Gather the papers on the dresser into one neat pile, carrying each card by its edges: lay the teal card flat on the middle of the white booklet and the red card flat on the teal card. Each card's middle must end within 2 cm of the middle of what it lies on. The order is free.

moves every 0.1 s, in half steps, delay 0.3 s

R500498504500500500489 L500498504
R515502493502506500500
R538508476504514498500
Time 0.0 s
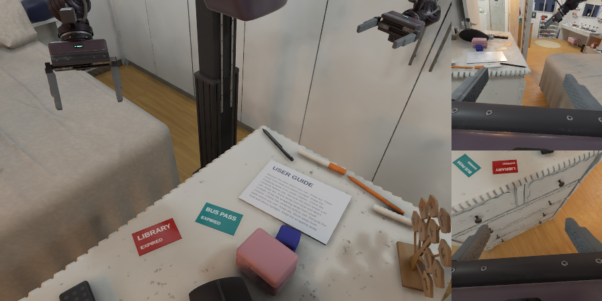C541 R431596397520573435408490461110e471497440 L607591471416507446446498584110e638571585

R563514462506520497500
R580518452508526497500
R587520447510528497500
R585520448510528497500e602494512
R583520448508530497500e596500517
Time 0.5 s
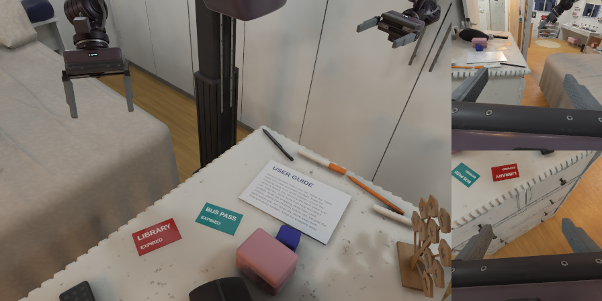C541 R441599390513575435404493472099e480495439 L607591471416507446446498584110e638571585

R583520448508530497500e594508517
R583520448510530497500e586516516 L496498504
R585520446510530495500e574520513
R585522446508530495500e561526508
R583526446508530497500e552530501
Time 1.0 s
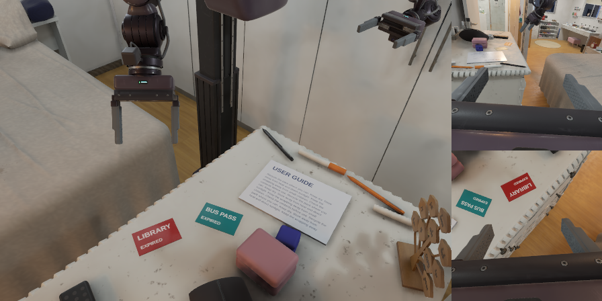C541 R465606374498581441400497499099e507494442 L608591471416507446446498584110e638571585

R579532448508528497500
R578540450508528495500
R564542460508528495500e540558478
R547538469508524497500e547566484
R529526483504514498500e533550489
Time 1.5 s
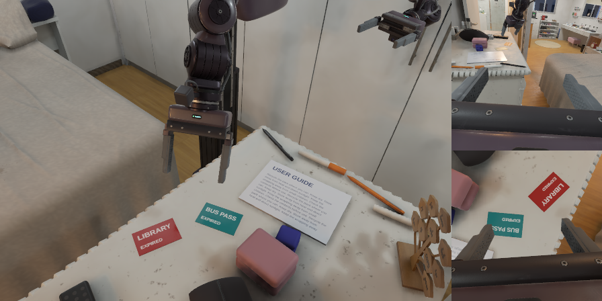C541 R489614358486585450404500527099e523501443 L608591471416507446446498584110e637571585

R512510495
hold
R496498504500500500500
hold
hold
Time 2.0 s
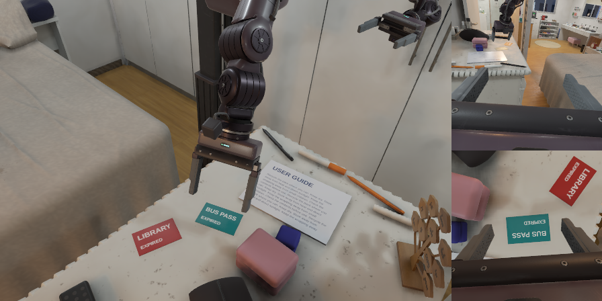C541 R499621352481588456409500540099e531513440 L608591471416507446446498584110e637571586

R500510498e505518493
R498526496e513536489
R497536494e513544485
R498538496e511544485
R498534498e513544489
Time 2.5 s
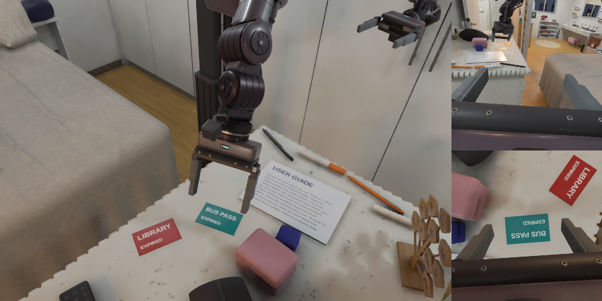C541 R498623351481588456409500541099e531514439 L608591471416507446446498584110e637571585

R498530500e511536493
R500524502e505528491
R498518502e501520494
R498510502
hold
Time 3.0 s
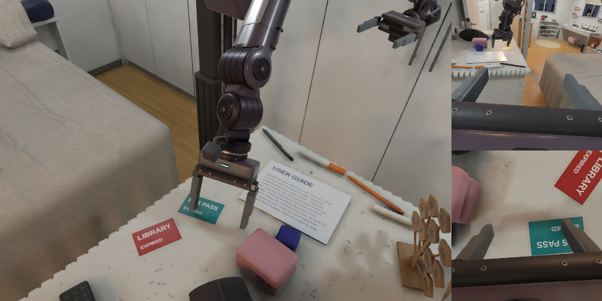C541 R498633350481588456409500541099e535525436 L607591471416507446446498584110e637571586

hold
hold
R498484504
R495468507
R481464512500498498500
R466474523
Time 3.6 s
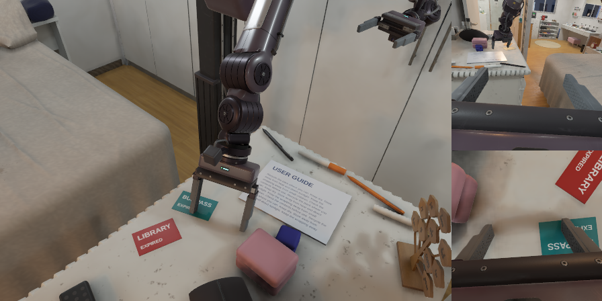C541 R498635350480588456409499540099e535527436 L608591471416507446446498584110e637571586

R459484530
R457494530500498500500
R460506526
R468516521
R479524514
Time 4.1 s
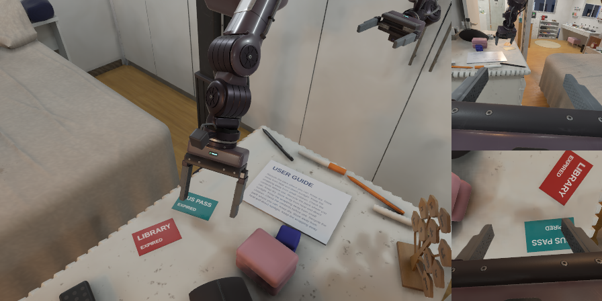C541 R492628354481588456408500540099e535521438 L607591471416507446446498584110e637571586

R491528507
R498522504
R500514504
R500506502
R498502502
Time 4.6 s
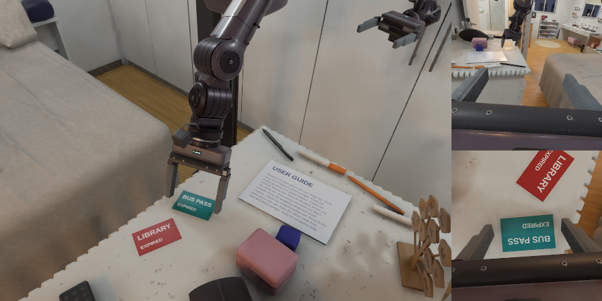C541 R485633359482588456408500539099e533524436 L607591471416507446446498584110e637571585

hold
hold
R498502502500498500481
hold
hold
hold
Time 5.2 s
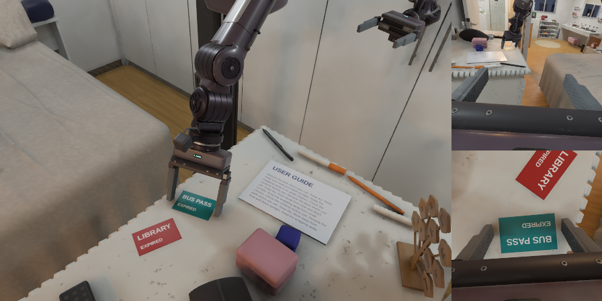C541 R485635359481588456408500539099e533525435 L608591471416507446446498584110e637571586

hold
hold
R496500502
R496484502500498500500
R498466502500494500500
R506452501500482500500
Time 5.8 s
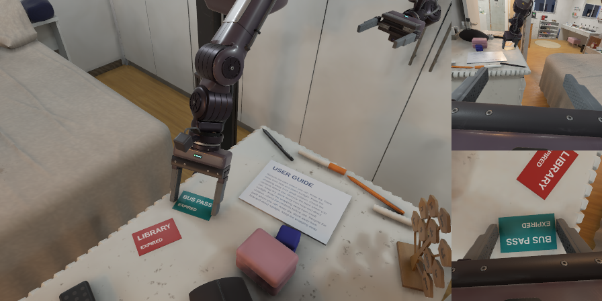C541 R485635359482588456407500538084e534525435 L608591471416507446446498584110e637571586

R512448503500472500500e495468511
R526450504500468498500
R537456505500466498500
R547468506500464500500
R555478505500464500500
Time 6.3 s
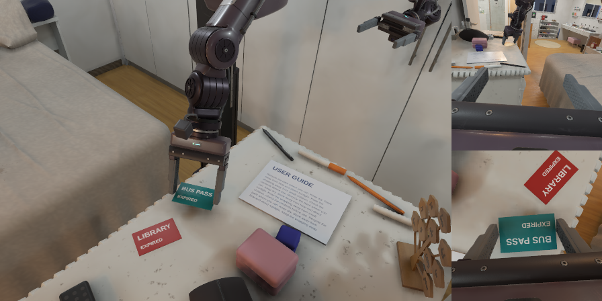C541 R487626359487588454403500526084e533519438 L607591471416507446446498584110e637571586

R557486507500466500500
R557492507500464500500
R559496508500464500500
R557498509500466500500
R559500506500464498500
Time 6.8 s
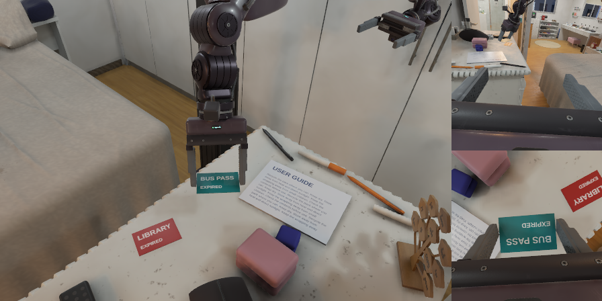C541 R500618360504588452400500492084e536515442 L608591471416507446446498584110e637571585

R559500506500464498500
R557500509500466500500
R559500508500466500500e502504500
R559500508500464500500
R557498509500464500500
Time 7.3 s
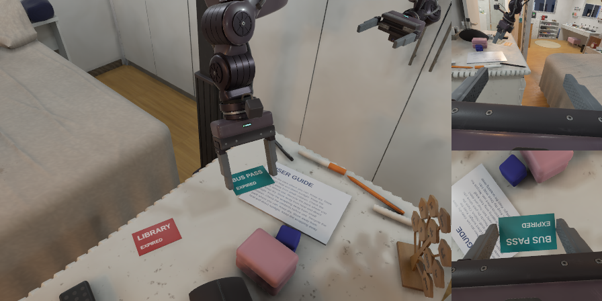C541 R517618361520588456409500459084e538516444 L608591471416507446446498584110e637571585

R555498509500464498500
R553498509500466498500
R545500508500470500500
R537500507500476500500
R521500506500486500500
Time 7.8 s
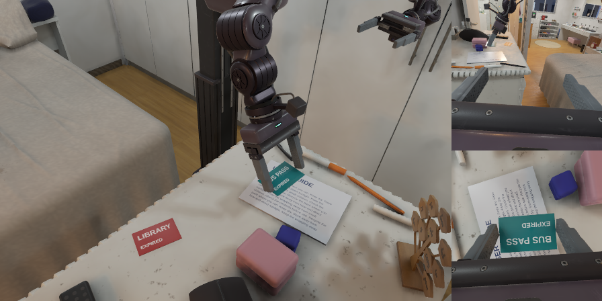C541 R534618363533588465428500431084e539518444 L608591471416507446446498584110e637571586

R504498504
hold
hold
hold
hold
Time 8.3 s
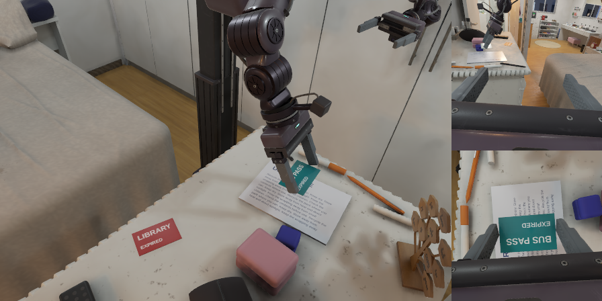C541 R542618364538588472442500419084e539519443 L608591471416507446446498584110e637571586

hold
R498498502
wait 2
R498518502
R498540502
R498546500
R498542500
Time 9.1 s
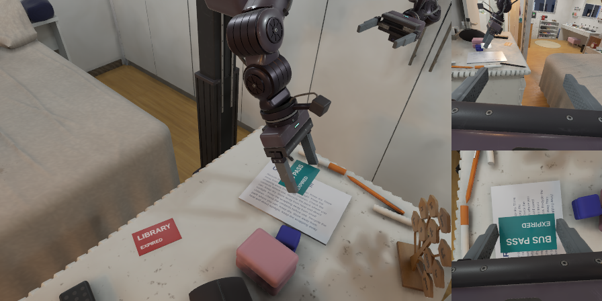C541 R542619364539588472442499419084e539519443 L608591471416507446446498584110e637571586

R498538502
R498530502
R498520502
R496514502
R498508502
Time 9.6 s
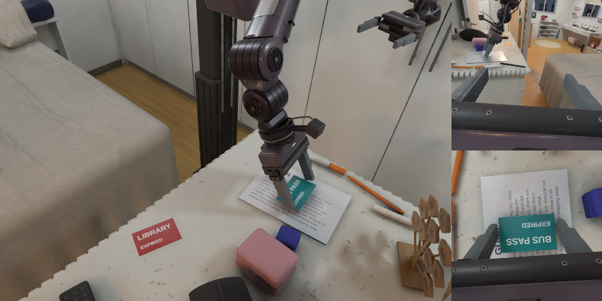C541 R542631364539588472442500419084e539526440 L608591471416507446446498584110e637571586

hold
hold
R498498502500500500515
hold
hold
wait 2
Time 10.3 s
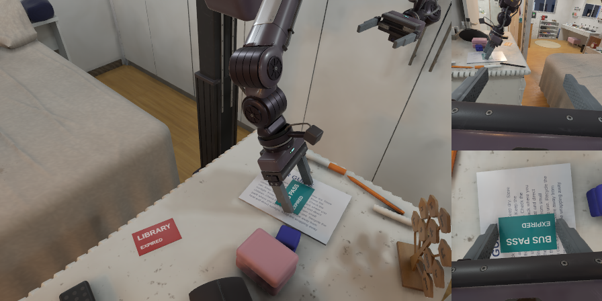C541 R542634364539588472442500419084e539529439 L608591471416507446446498584110e637571586

hold
R498496502
R498478502
R494456501500504500500
R475440494500508498500
R453434488500512498500
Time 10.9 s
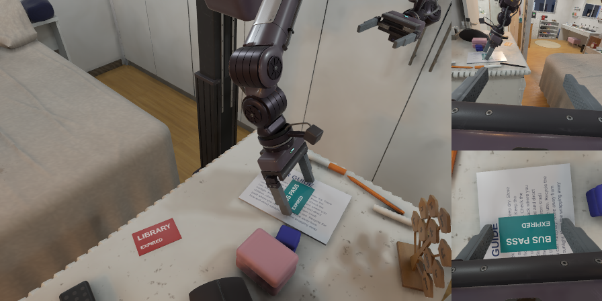C541 R542633364539588472442500419099e539529439 L608591471416507446446498584110e637571586

R430450479500516500500
R413472472500516500500
R407490471500516498500
R407498471500516498500
R405500469498516500500
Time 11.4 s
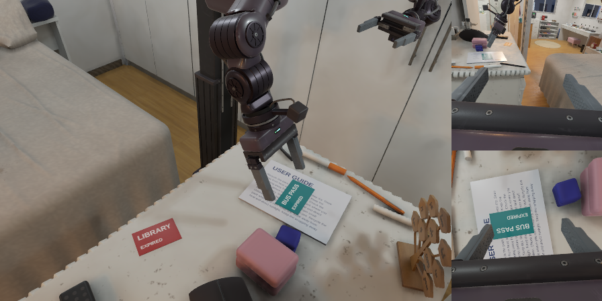C541 R530619360536588468433500426099e536521440 L608591472416507446446499584110e637571586

R405498471498516500500
R407496473498516500500
R407498473498516500500
R407500473500516498500
R407502473500516498500e435510472
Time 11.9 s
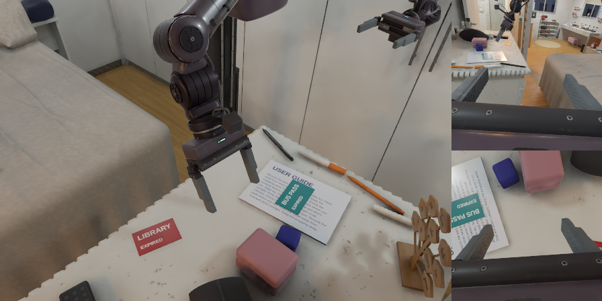C541 R504618351531587462423500437099e524522430 L607591471416507446446498584110e637571586

R407506473498516500500
R413512474498516500500
R430520479498516500500
R451522487498512500500
R473512495
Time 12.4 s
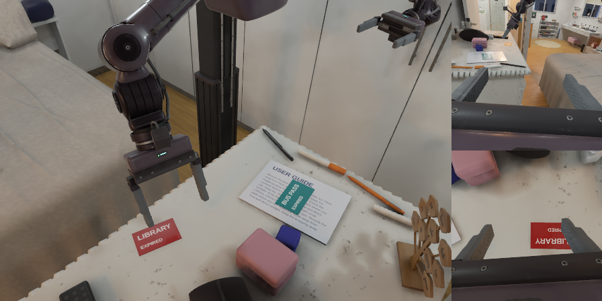C541 R478620343526587457414500449099e507525422 L607591471416507446446498584110e637571585

hold
hold
hold
hold
hold
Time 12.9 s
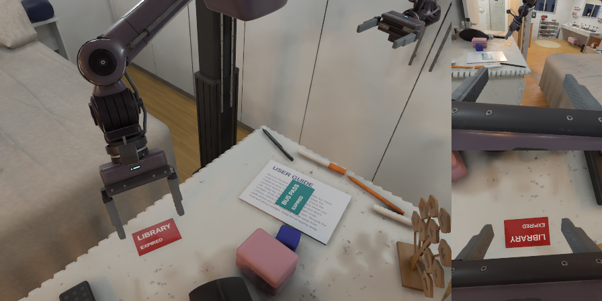C541 R469624340523586455411500455099e498530419 L607591471416507446446498584110e637571585

R500498504
hold
R503496506
hold
hold
R498498502500502500500
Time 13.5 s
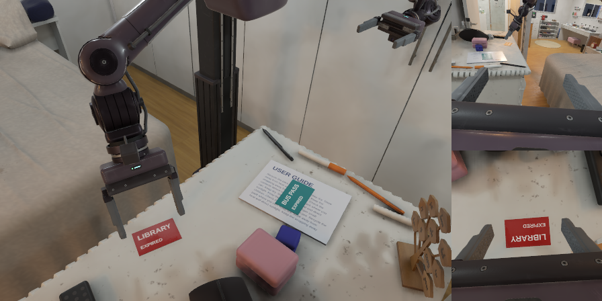C541 R469624340523586455411500455099e499530419 L607591471416507446446498584110e637571585

R498510502
R500532502500500500500
R500544502
R500540502
R500528504
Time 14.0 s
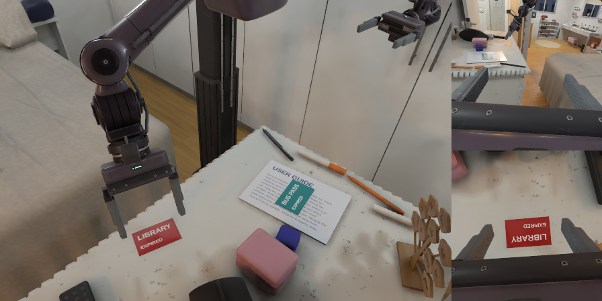C541 R469625340522586455410500456099e499530419 L607591471416507446446498584110e637571585

R500518504
R500508504
hold
hold
hold
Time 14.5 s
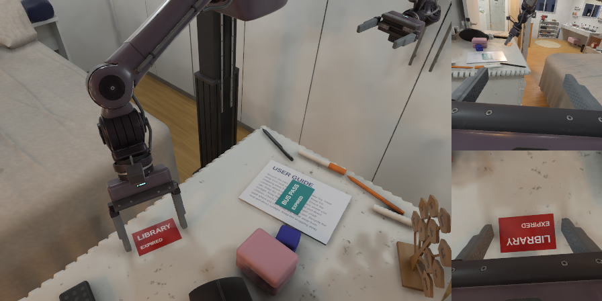C541 R469635340522586455410500456099e497536418 L607591471416507446446498584110e637571585

R500500504500500500480
hold
hold
hold
hold
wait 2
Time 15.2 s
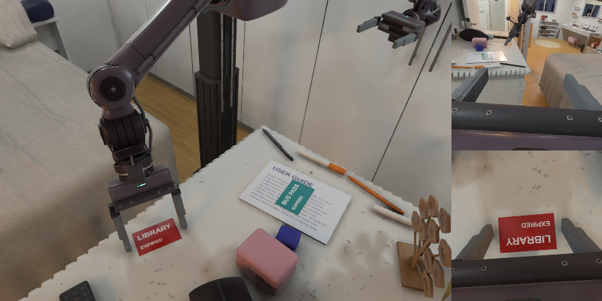C541 R469635340522586454410500456096e497536418 L607591471416507446446498584110e637571585

hold
R498488502
R498468502500498500500
R511444505500494500500
R527426513500488500500
R550430523500486500500
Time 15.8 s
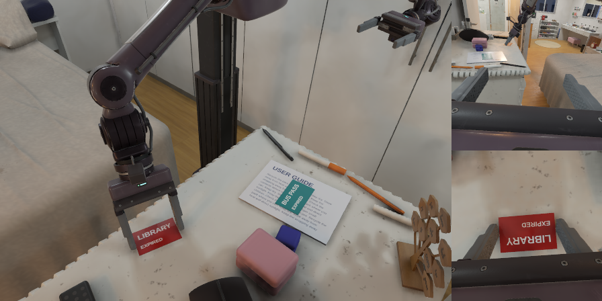C541 R469634340522586455410500456084e498536418 L607591471416507446446498584110e637571585

R573450529500484500500e548462522
R589472532500484500500
R594488533500484500500
R594496533500484500500
R594500535502484500500
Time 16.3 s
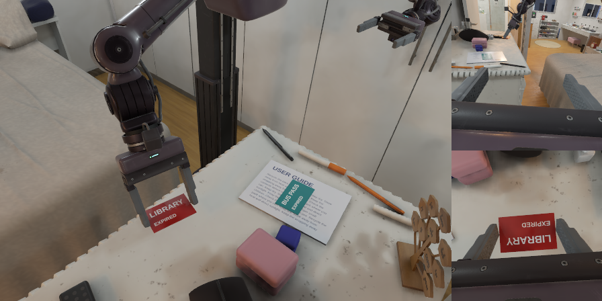C541 R480618344527586457416500446084e506525422 L607591471416507446446498584110e637571586

R592498535502484500500
R592498535500484498500
R594498535500484498500
R594498535500482500500e546492536
R594502535500482500500
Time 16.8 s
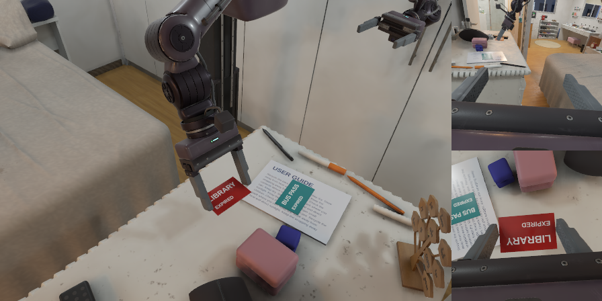C541 R506617352533587462425500434084e523522430 L607591471416507446446498584110e637571585

R592508533500484500500
R579516531500486500500
R561522524500488500500
R538518515500492498500
R515506507500496498500
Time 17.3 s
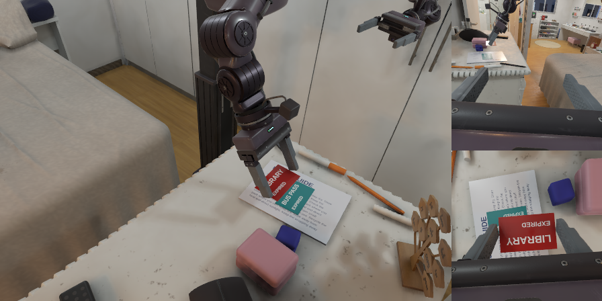C541 R532618361539586468436500423084e536521440 L608591471416507446446498584110e637571586

hold
R496498502
hold
hold
R498520500
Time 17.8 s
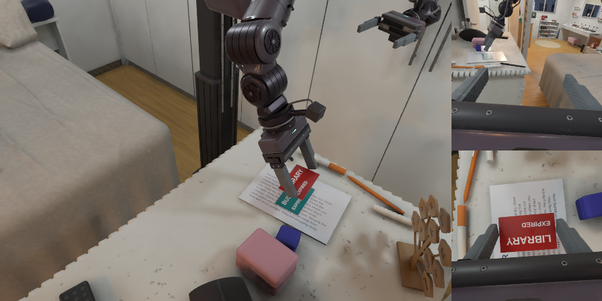C541 R542622364541586470441500419084e540523442 L608591471416507446446498584110e637571586

R496540500
R496542500
R498534500
R498524502
R498514502
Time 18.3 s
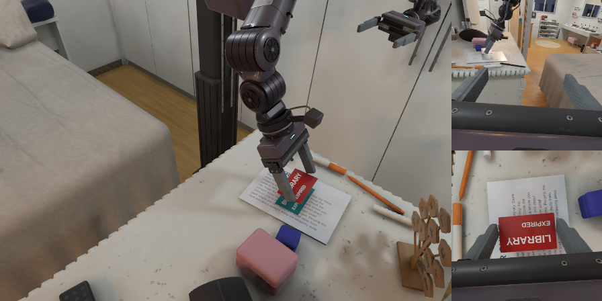C541 R542626365541586471441500419084e540526441 L608591471416507446446498584110e637571586

R498504502
R498500502
hold
hold
hold
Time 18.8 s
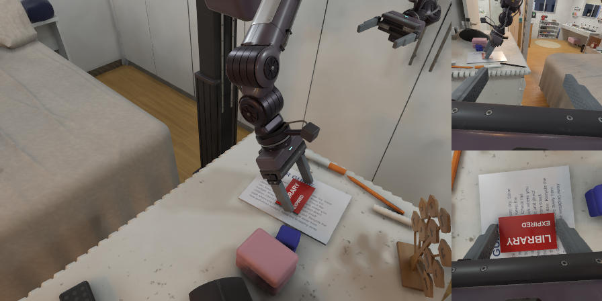C541 R542633364541586470441500419084e540529439 L608591471416507446446498584110e637571586

hold
hold
hold
R496498500500500500515
hold
R498500502
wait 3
R498488502
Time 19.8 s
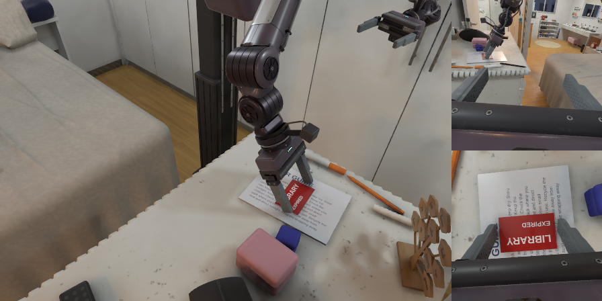C541 R542633364541586470441500419095e540530439 L608591471416507446446498584110e637571586

R498470502
R497448506e499468512
R495430513e500456520
R490424525e505456528
R484426540e507454535
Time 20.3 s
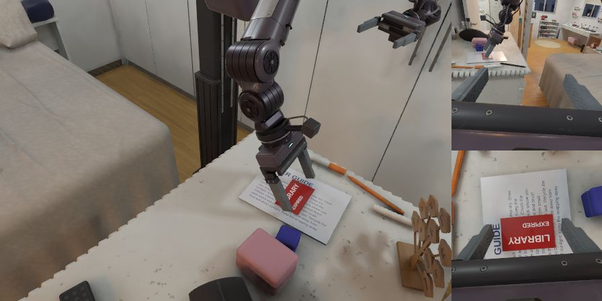C541 R541629364541586470441500419099e540528440 L608591471416507446446498584110e637571586

R478432548e508456539
R475442557e510462543
R475454559e510468541
R479466552
R485478534
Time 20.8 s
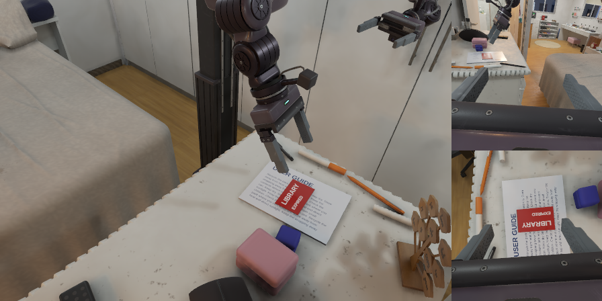C541 R538609373541586470441500419099e541515449 L608591471416507446446498584110e637571586

R493492515
hold
R498500500
hold
hold
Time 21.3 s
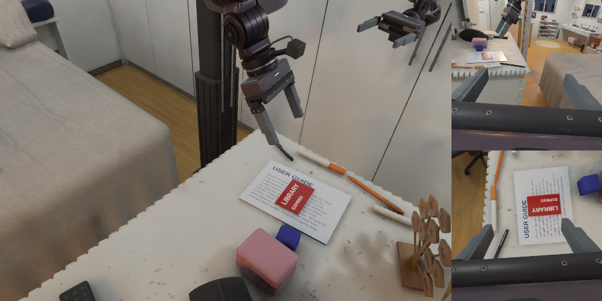C541 R534603383541586470441500419099e543509456 L608591472416507446446498584110e637571585

hold
hold
hold
hold
hold
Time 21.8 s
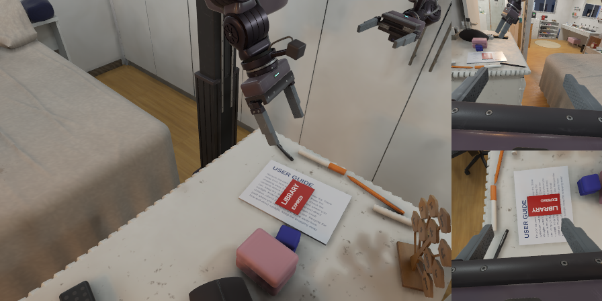C541 R534603383541586470441500419099e543509456 L608591471416507446446498584110e637571586

hold
hold
hold
hold
hold
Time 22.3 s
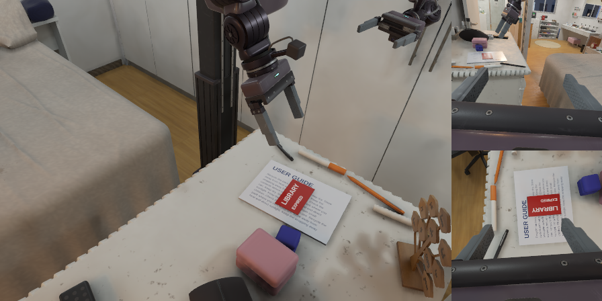C541 R534603383541586470441500419099e543509456 L608591471416507446446498584110e637571585

hold
